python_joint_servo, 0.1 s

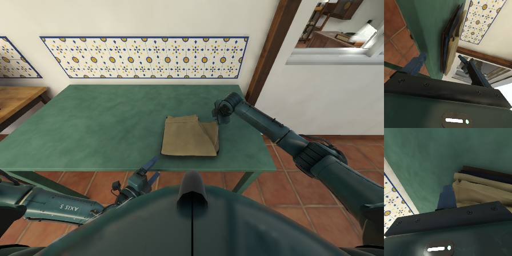R joints 51 24 -56 79 36 -70 -55, 619 -130 897, 50 10 -86, -85 -14 -51, 0. L joints 50 56 -125 117 -69 -64 35, 355 153 855, 86 -46 -23, 20 -12 97, 99. Torso joints 455. Base. Head 0 48. Camera 108 0 1382, 67 0 -74, 0 -100 0
right.servo_j([0.890, 0.422, -0.985, 1.381, 0.635, -1.213, -0.961])
right.gripper.move(0.000)
left.servo_j([0.868, 0.969, -2.176, 2.047, -1.209, -1.110, 0.608])
left.gripper.move(0.099)
torso.move(0.455)
base.move(0.000, 0.000, 0.000)
head.move(0.002, 0.838)

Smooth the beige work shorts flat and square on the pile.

right.servo_j([0.882, 0.427, -0.987, 1.390, 0.629, -1.212, -0.955])
